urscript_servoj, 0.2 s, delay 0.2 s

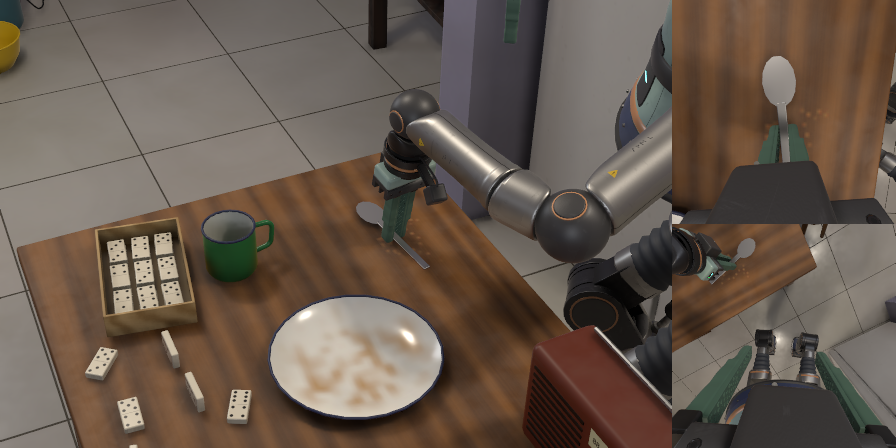R joints 117 6 -83 89 -63 99 -93, 346 34 287, 0 0 -100, 0 -100 0, 80. L joints 60 44 -66 95 70 -84 -2, 488 202 13, 12 -13 -98, -74 -67 0, 10. Torso joints 259. Camera 332 1466 1007, 15 -78 -61, -98 -18 -1
servoj([2.0381, 0.1086, -1.4525, 1.5566, -1.1026, 1.7314, -1.6270]) # right
rq_move(0) # right
servoj([1.0535, 0.7692, -1.1445, 1.6650, 1.2152, -1.4690, -0.0365]) # left
rq_move(222) # left
set_torso([0.259])

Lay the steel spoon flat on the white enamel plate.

servoj([1.0837, 0.8007, -1.1199, 1.6762, 1.2541, -1.5114, -0.0577]) # left
rq_move(254) # left
